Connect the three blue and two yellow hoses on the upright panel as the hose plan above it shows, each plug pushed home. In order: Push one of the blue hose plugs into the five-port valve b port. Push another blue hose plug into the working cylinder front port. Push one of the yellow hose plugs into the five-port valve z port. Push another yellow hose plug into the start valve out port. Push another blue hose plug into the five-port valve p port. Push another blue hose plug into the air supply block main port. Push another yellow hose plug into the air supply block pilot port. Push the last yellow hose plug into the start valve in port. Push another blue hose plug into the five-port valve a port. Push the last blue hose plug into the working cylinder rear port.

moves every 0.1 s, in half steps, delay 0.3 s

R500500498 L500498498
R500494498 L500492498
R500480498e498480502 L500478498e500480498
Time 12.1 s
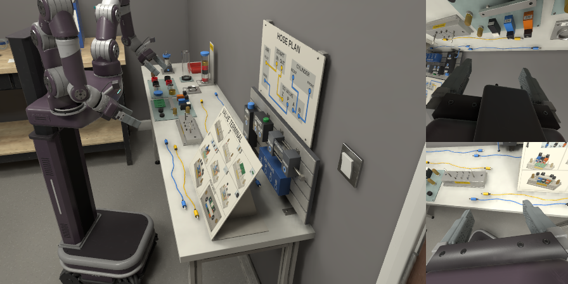C531 R425654554569564535547498412094e377549540 L432661705571566477528502596094e387556699

R500464498e500466500 L500464498e500466502
R500458498e502458496 L500458498e500460504
R498464498e504464494 L500464498e500464504
R500476498e504476496 L500474498e500474504
hold
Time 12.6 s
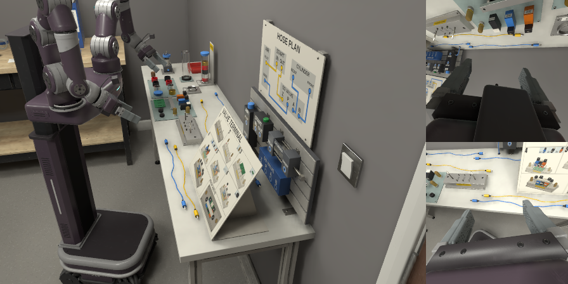C531 R426648554569564535547498412094e377545541 L432655705571566477528502596094e386552699

R500498500
hold
hold
hold
B501498501
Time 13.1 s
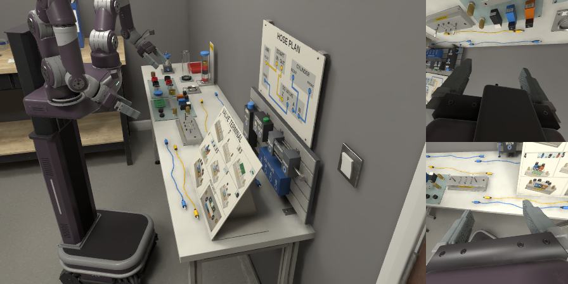C531 R426644554569564535547498412094e378540540 L432651705571566477528502596094e387546700

B505493502
B511485505
B517476508
B522467511
B527460513
B532454515
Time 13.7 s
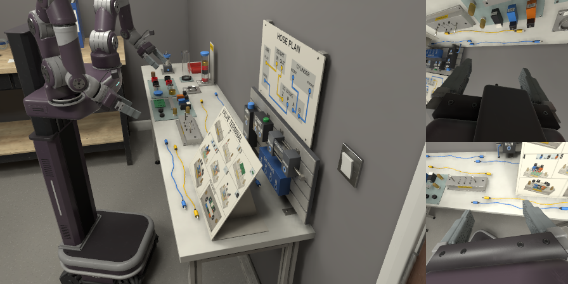C531 R427644552569564535547498412094e380540537 L432651703572566477528503596094e388546696

B535450517
L502500500 B537447519
B539445519
B539444519
B538445518
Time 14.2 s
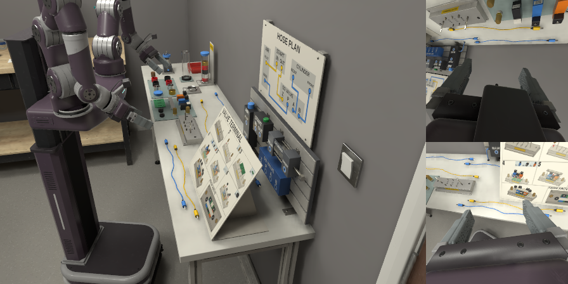C531 R442644531567564539552498414094e395540515 L439651682573566481523502597094e395546674

B536448517
B534451517
B530456515
B526463512
B521471510
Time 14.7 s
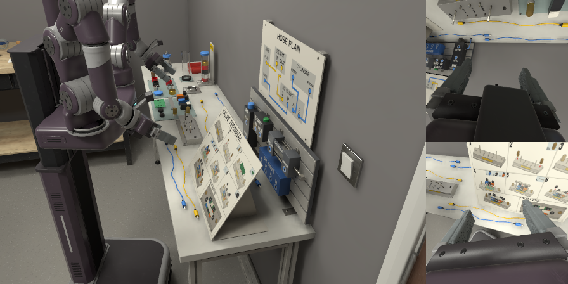C531 R464644505564564544558498418094e417540486 L450651655574566487516502599094e406546645

B515478508
B508487504
hold
hold
hold
